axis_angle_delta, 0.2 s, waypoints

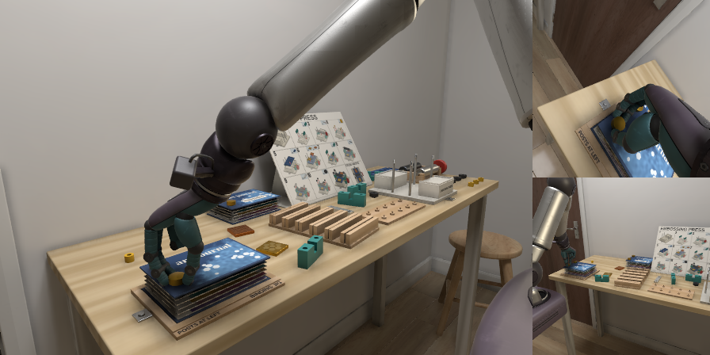R 498 220 63, -1 0 -100, 90 43 -1, 17, tips 14 31 124, 24 63 125, 6 64 125, -10 41 58, -21 40 53. Base. Camera 83 433 298, 71 -67 -21, -69 -72 -3

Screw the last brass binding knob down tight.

position: 0.1 0.1 0.1; rotation: 0.00 -0.02 -1.00 27.8; gripper: 0.3; thumb: 0.2 0.9 -0.2; index: -0.1 -0.4 -0.1; middle: 0.0 -0.4 -0.1; ring: 0.0 0.1 -0.1; little: 0.0 0.1 -0.1
base: 0.0 0.0 0.0
